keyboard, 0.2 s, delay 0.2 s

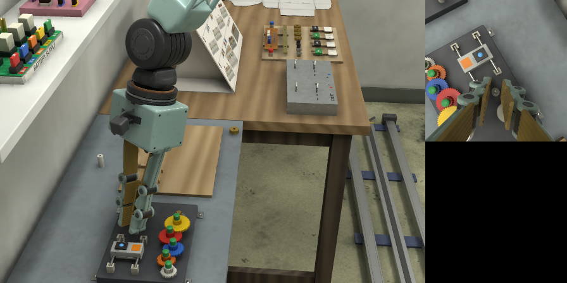R -154 703 854, -18 96 -19, -72 0 69, 19. Base. Camera 759, 0 53 85, 100 0 0

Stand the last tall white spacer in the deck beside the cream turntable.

> r10 z7
